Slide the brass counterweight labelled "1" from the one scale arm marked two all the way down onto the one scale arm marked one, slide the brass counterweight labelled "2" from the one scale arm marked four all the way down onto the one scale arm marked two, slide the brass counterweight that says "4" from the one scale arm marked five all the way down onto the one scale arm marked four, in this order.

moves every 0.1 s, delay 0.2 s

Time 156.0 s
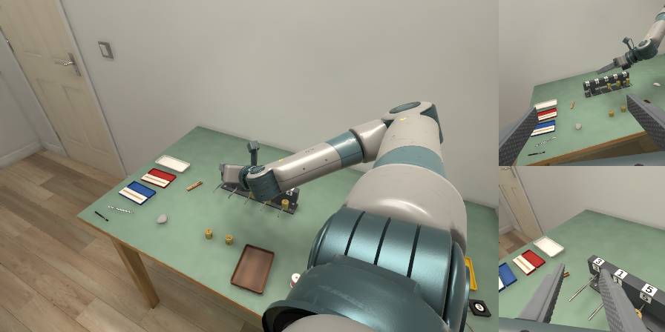C538 R486636417466548581593529522050e587570369 L382578313554530579582504443128e370607194

R552525483489520488500
R551526481489518487500
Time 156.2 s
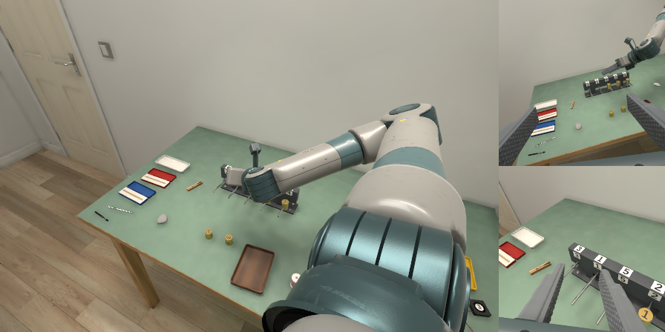C538 R494640415478555580597524510050e587571369 L382578313554530579582504443128e370607194

R548526479489516487500
R541522480490513488500
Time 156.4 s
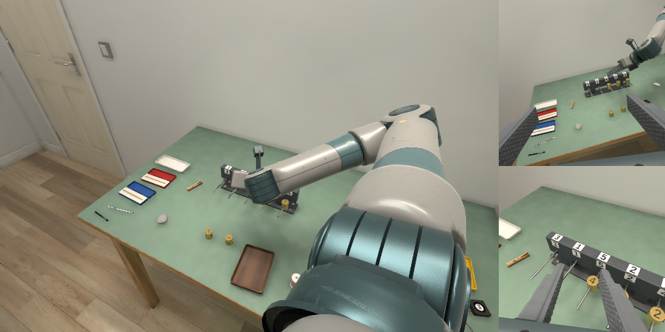C538 R502644412491562578599517498050e587572369 L382578313554530579582504443128e370607194

R532518483492510490500
R521511488495507493500
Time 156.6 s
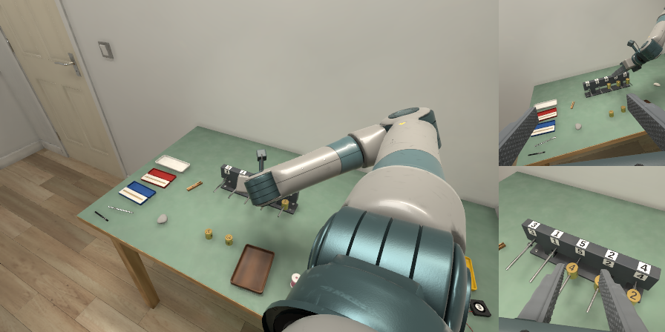C538 R510649409503566575599509488050e587573369 L382578313554530579582504443128e370607194

R512505493
R505501496499502498500
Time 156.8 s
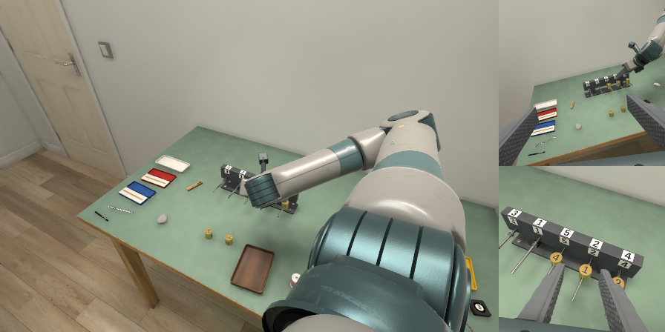C538 R515652406510569571598503483050e587575369 L382578313554530579582504443128e370607194

hold
hold
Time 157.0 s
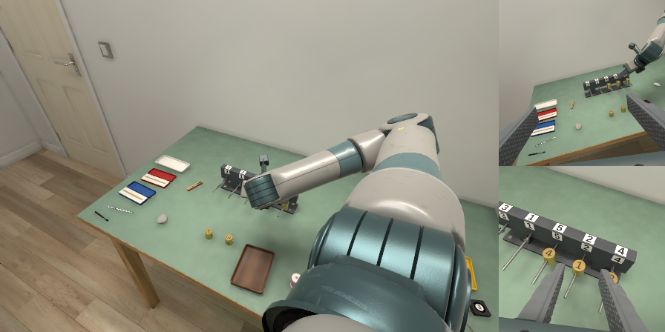C538 R517653405513570570598501481050e587576368 L382578313554530579582504443128e370606194

hold
hold
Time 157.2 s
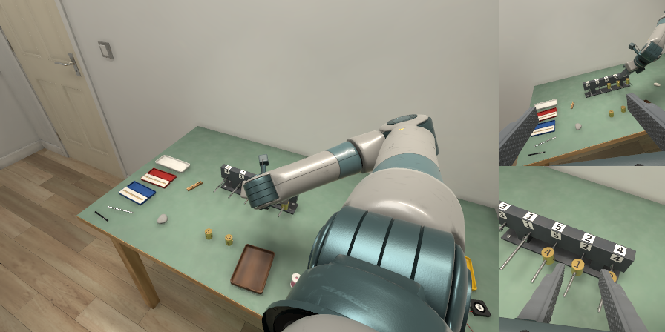C538 R517653405514570570598500480050e587577368 L382578313554530579582504443128e370606194

hold
hold
R501497498
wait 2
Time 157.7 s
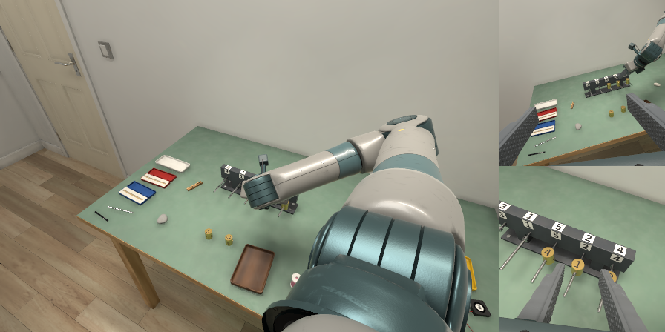C538 R517653405514570570598500480050e587577368 L382578313554530579582504443128e370607194

hold
R501503502
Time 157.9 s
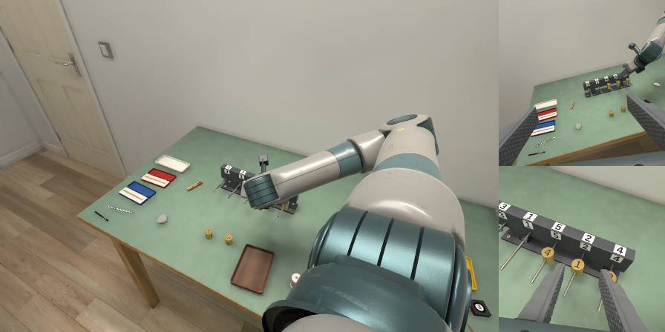C538 R517652405514570570598500480050e587577368 L382578313554530579582504443128e370607194

R501509506
R502517512
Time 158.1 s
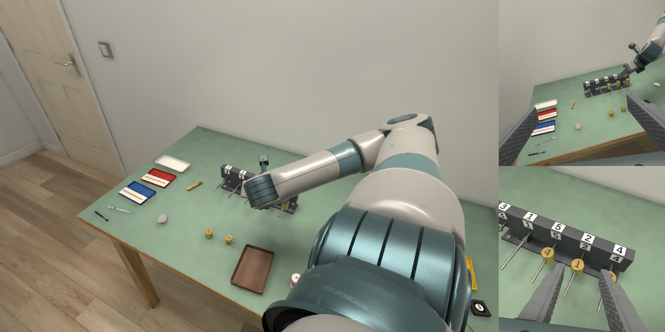C538 R517652405514570570598500480050e587577368 L382578313554530579582504443128e370607194

R502524516
R502528520
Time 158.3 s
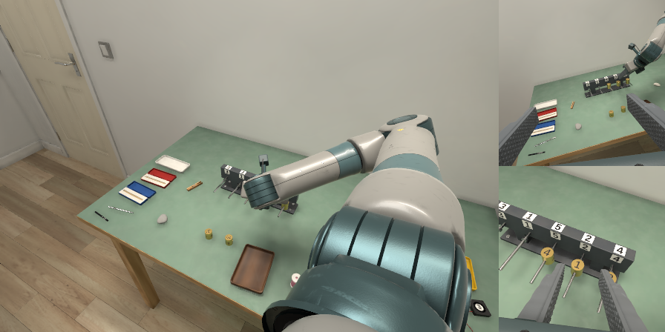C538 R517654406514570570598500480050e587577368 L382578313554530579582504443128e370607194

R502530521
R503531520
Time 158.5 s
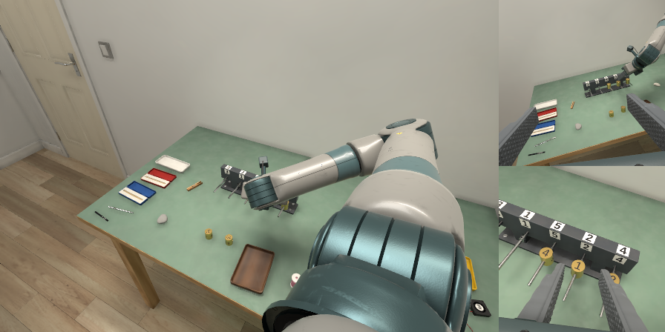C538 R517657409514570570598500480050e587580367 L382578313554530579582504443128e370607194

R502529519501500500500
R502523516
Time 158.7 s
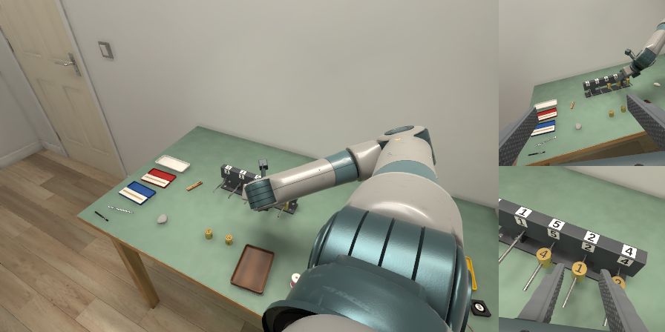C538 R518663412514570570598500480050e587584366 L382578313554530579582504443128e370606194

R501517511
R501509506500500500500
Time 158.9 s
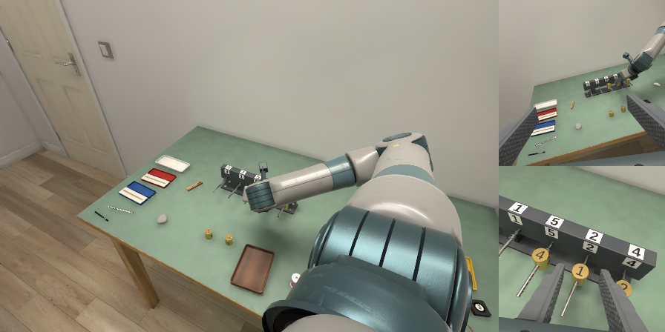C538 R518668416514570570598500480050e587588365 L382578313554530579582504443128e370606194

hold
hold
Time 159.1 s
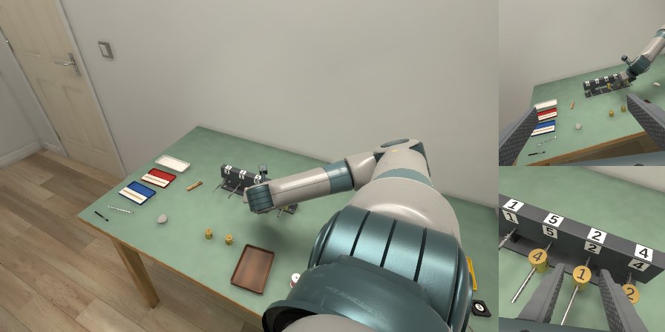C538 R518672419514570570598500480050e586591364 L382578313554530579582504443128e370606194

hold
R501498499500500500463
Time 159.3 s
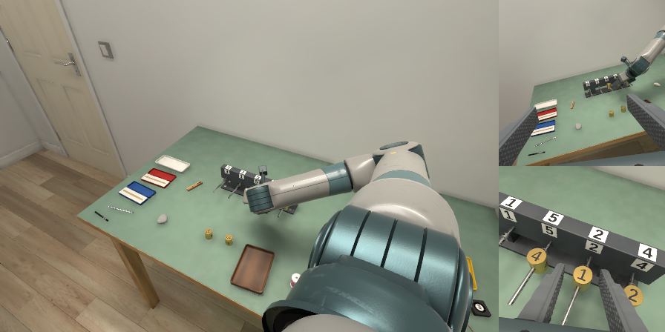C538 R518673419515570570598500480050e586591364 L382578313554530579582504443128e370606194

hold
hold
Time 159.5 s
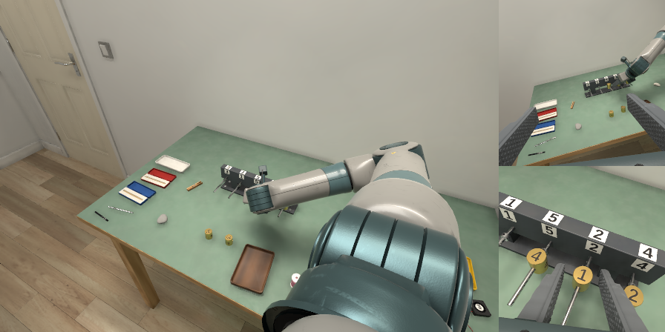C538 R518673419515570570598500480049e586591364 L382578313554530579582504443128e370607194

hold
hold
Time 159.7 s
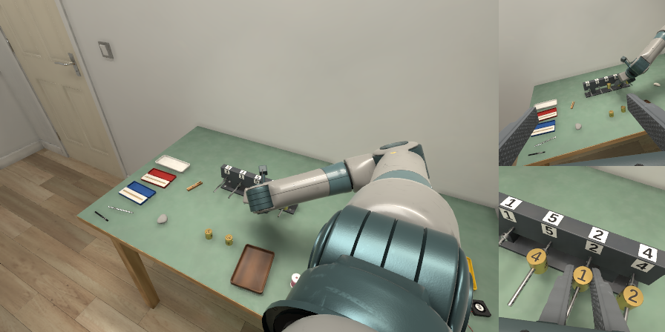C538 R518673419515570570598500480024e586591364 L382578313554530579582504443128e370607194

hold
R497498492
R493498485
R487498473e495524492
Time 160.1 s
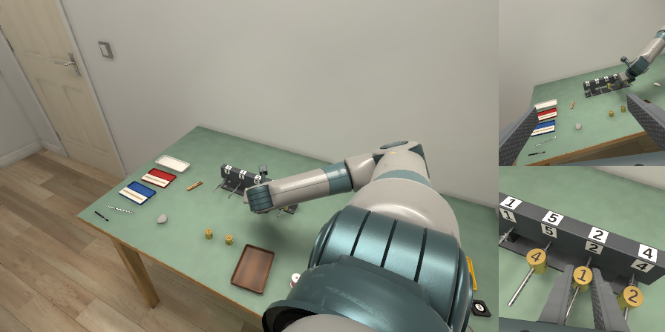C538 R518673419515570570598500480025e586591364 L382578313554530579582504443128e370607194

R482498464e492531490
R479498457
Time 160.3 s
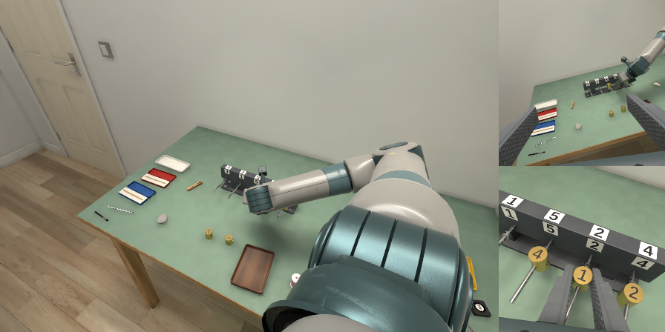C538 R517673416515570570598500480025e586594363 L382578313554530579582504443128e370606194

R478498457
R479498463
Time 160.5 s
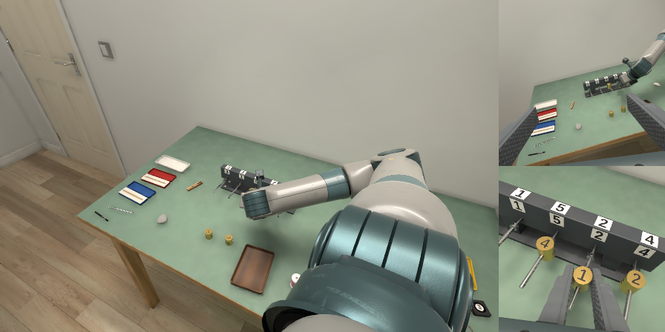C538 R515673412515570570598500480025e585597362 L382578313554530579582504443128e370607194

R478498473
R471498488
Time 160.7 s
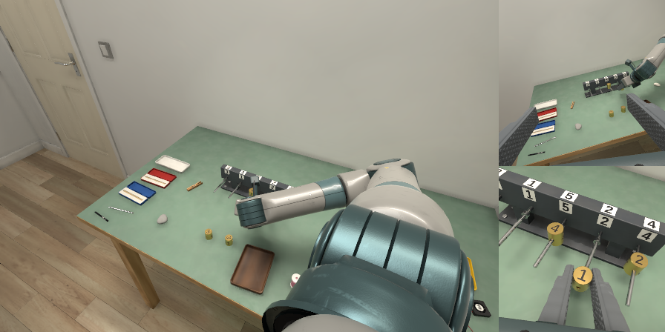C538 R511673405515570570598500480025e583602360 L382579313554530579582504443128e370607194

R461499504
R451499518
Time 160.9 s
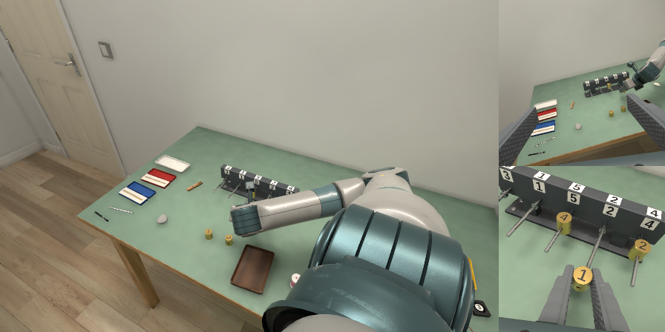C538 R508673400514570570598500480025e581607359 L382579313554530579582504443128e370607194

R446499527
R447498532
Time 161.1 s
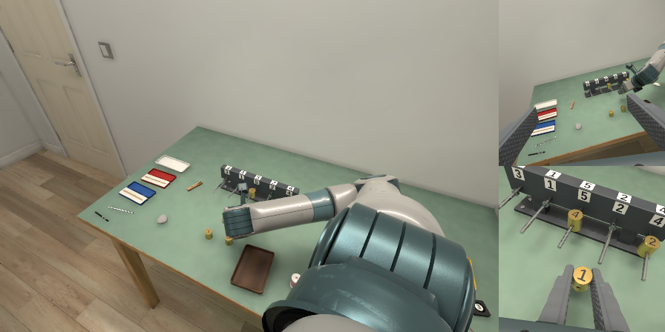C538 R502673400515570570598500480025e576612359 L382579313554530579582504443128e370607194

R453498532
R468497528
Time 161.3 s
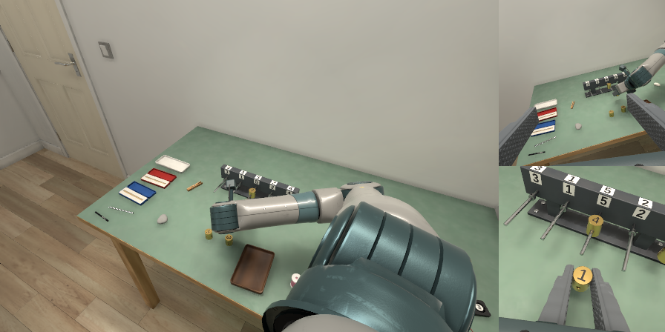C538 R491673405515570569598499479025e564619360 L382579313554530579582504443128e371607194

R482498522
R493498514
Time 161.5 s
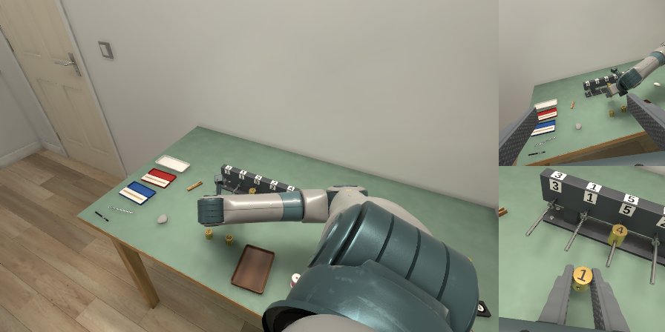C538 R485673410516570569598499479025e560620360 L382579313554530579582504443128e371607194

hold
hold
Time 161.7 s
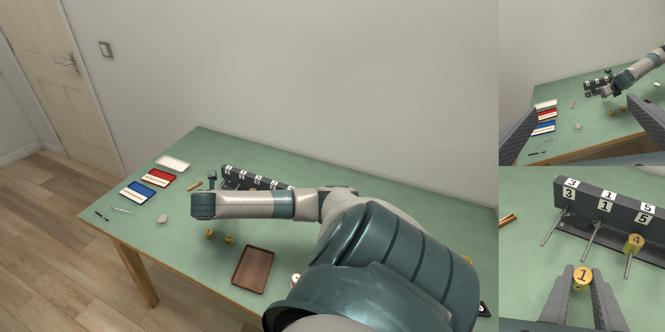C538 R481673414515570570598499479025e556621361 L383579313554530579582504443128e371607194

hold
hold
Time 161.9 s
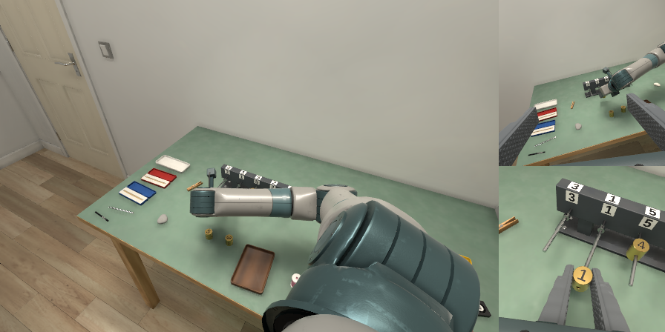C538 R481673416515570570598500480025e555620361 L383579313554530579582504443128e371607194

R502498501
R503498503
R504498505
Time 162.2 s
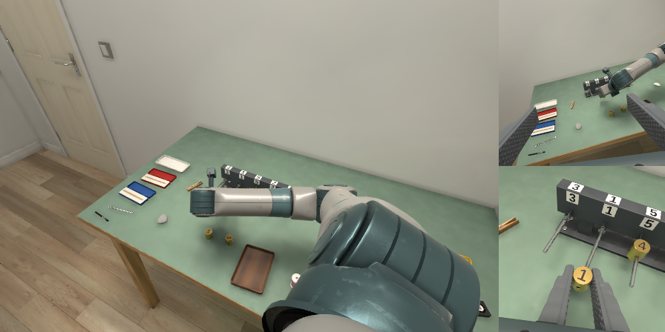C538 R480673416515570570598500480025e555620361 L383579313554530579582504443128e371607194

R504498505
hold
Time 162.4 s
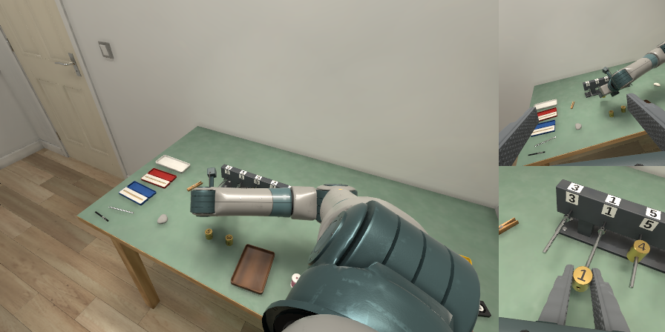C538 R481673416515570570598500480025e556620362 L383579313554530579582504443128e371607194

hold
hold
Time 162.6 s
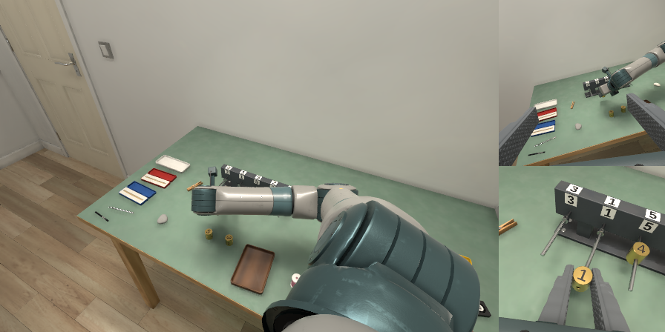C538 R481673417515570570598500480025e556620362 L383579313554530579582504443128e371607194

hold
R503498504
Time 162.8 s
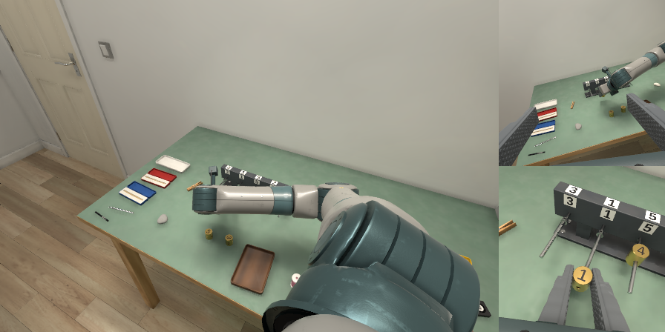C538 R482673418515570570598500480025e556619362 L383579313554530579582504443128e371607194

R507498511
R512498521
R515498528
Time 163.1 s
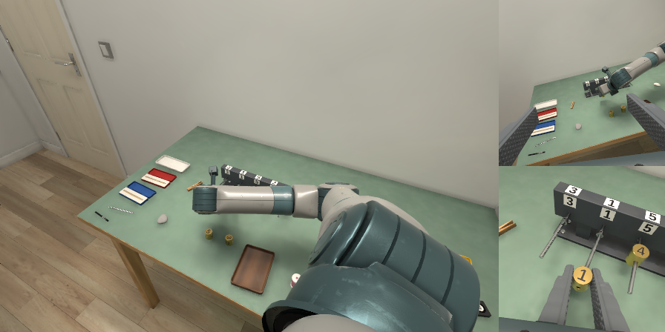C538 R482673419515570570598500480025e557619362 L383579313554530579582504443128e371607194

R517498531
R517498531
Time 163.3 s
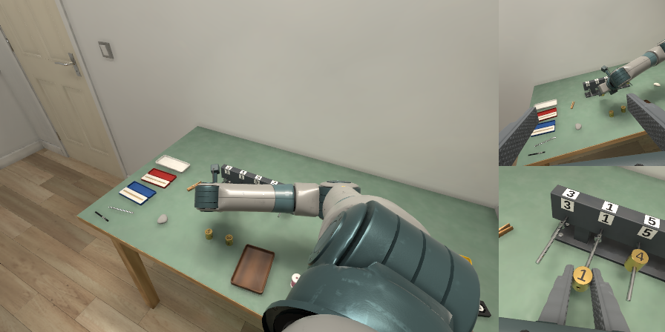C538 R483673421515570570598500480025e558618363 L383579313554530579582504443128e371607194

R514498525
R510498517
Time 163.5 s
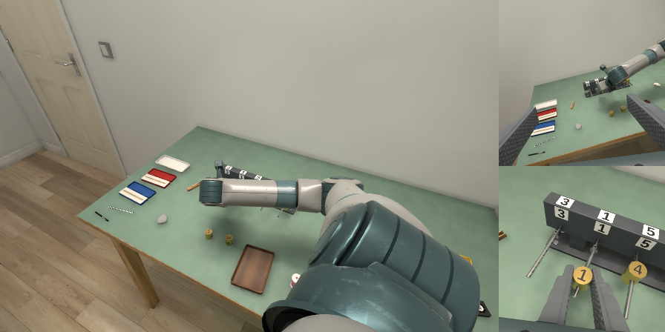C538 R486673427515570570598499480025e559616364 L383579313554530579582504443128e371607194

R506498509
hold
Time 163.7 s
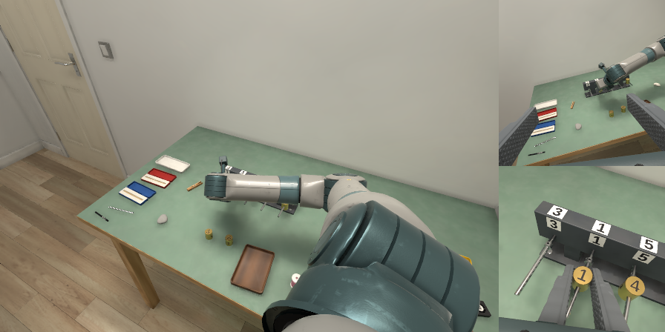C538 R488673432515570570598500480025e561614365 L383579313554530579582504443128e371607194

hold
R501498501501501500500
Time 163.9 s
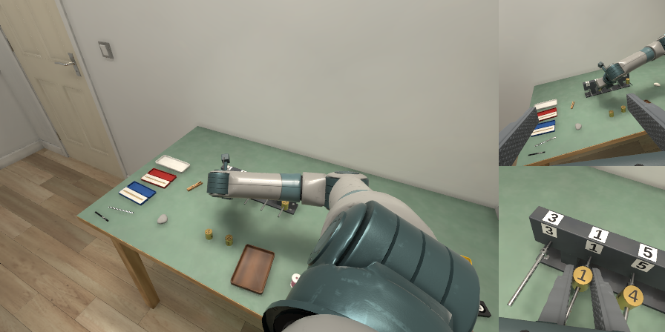C538 R489673434514570570598500480025e561613365 L382579313554530579582504443128e371607194

hold
hold
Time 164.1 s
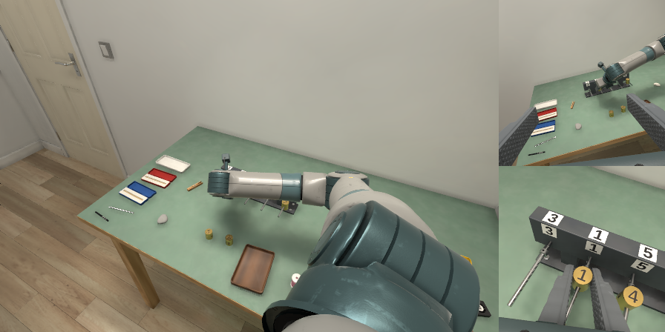C538 R490673434514570570598500480025e562613365 L382579313554530579582504443128e371607194

R501498501501500500525
hold
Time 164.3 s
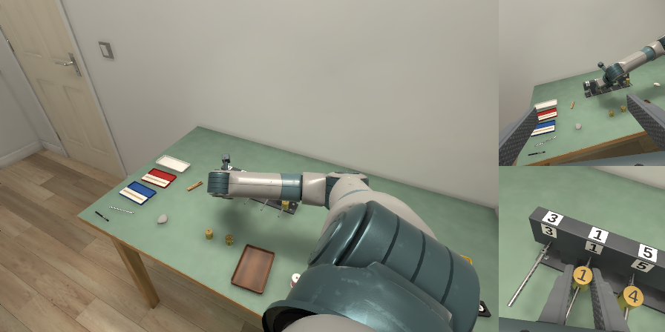C538 R490673434515570570598500480025e561613365 L383579313554530579582504443128e371607194

hold
hold
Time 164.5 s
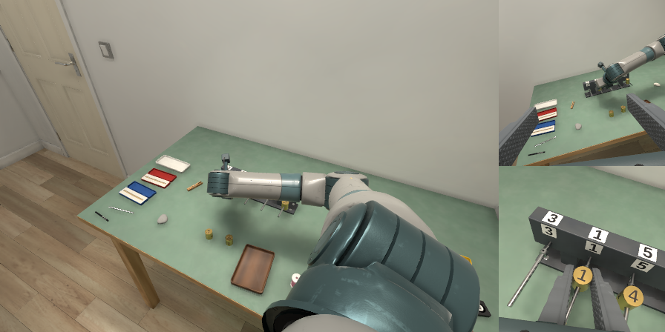C538 R490673434515570570598500479027e561613365 L383579313554530579582504443128e371607194

R500495497
R499489495
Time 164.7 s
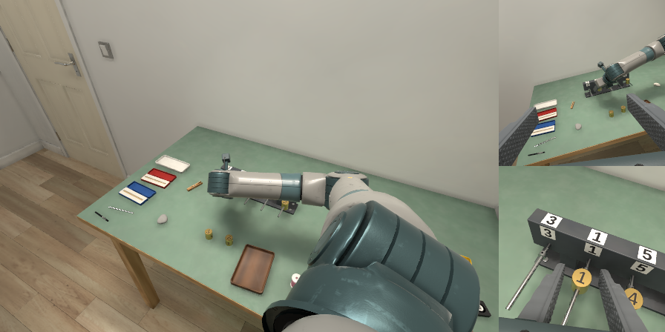C538 R490673435515570570598500479050e561613365 L383579313554530579582504443128e371607194

R499479492
R499468489e501494504
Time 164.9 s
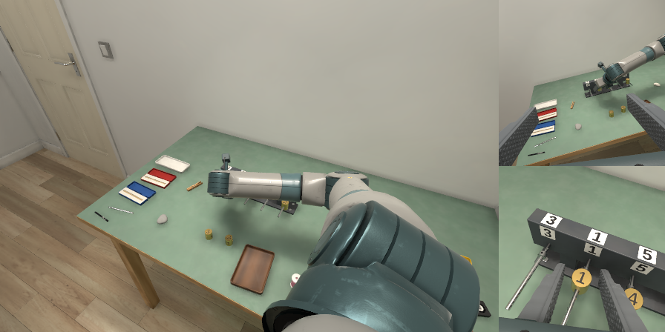C538 R490673434515570570598500480050e561613365 L383579313554530579582504443128e371607194

R503463486
R510463482
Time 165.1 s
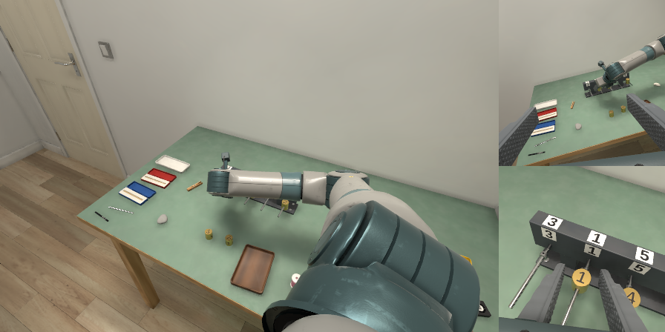C538 R489669433515570570598500480050e562611366 L382579313554530579582504443128e371607194

R521469478
R535476473499500500500
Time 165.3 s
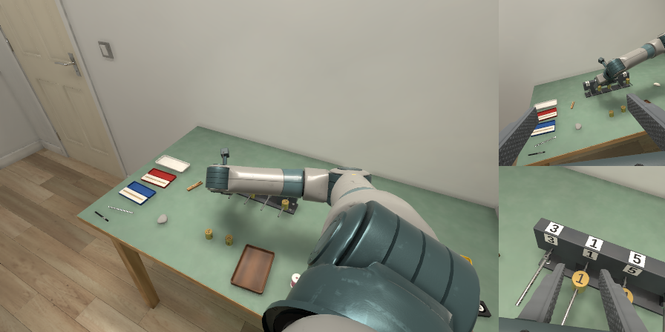C538 R490664432515570570598500480050e563610366 L382579313554530579582504443128e371607194

R547485470
R554492469
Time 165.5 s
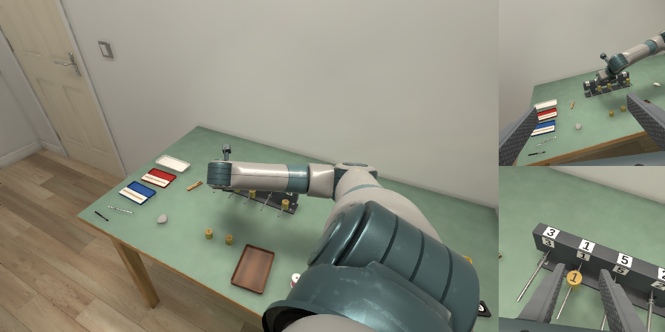C538 R492659428514570570598500480050e566607367 L382578313554530579582504443128e371607194

R556497469499501500500
R555499470
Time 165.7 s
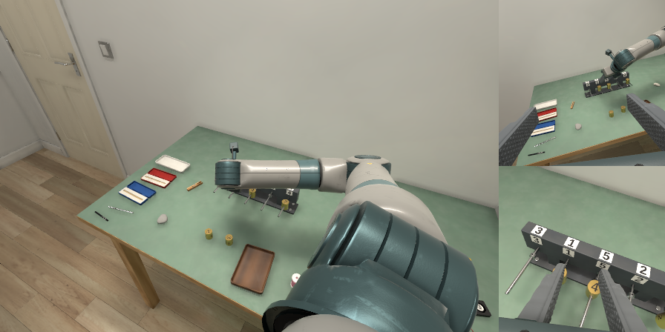C538 R499656424514570570598500480050e574600367 L383578313554530579582504443128e371607194

R554501471
R552505473
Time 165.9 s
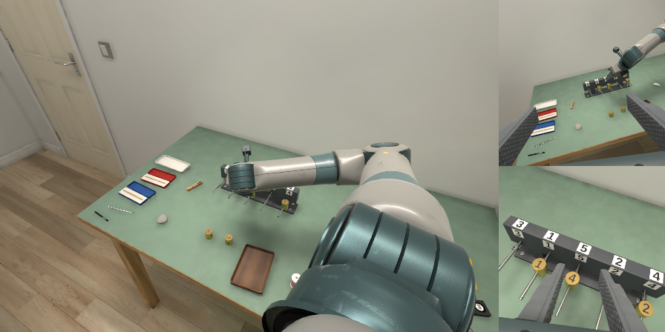C538 R508655419514570570598500480050e582591367 L382578313554530579582504443128e370607194

R549512476
R540519484498500500500
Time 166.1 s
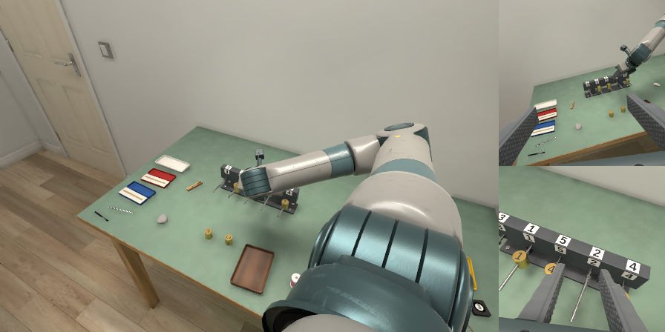C538 R517655415514570570598501480050e587578368 L382578313554530579582504443128e370607194

R529526493
R517533502
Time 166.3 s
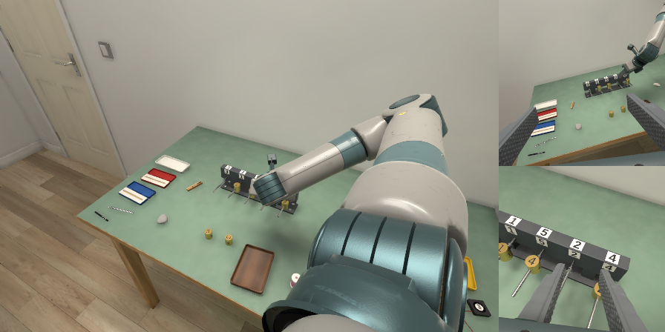C538 R525657411514570570598501480050e587564371 L382578313554530579582504443128e370607194

R510535506
R505530507
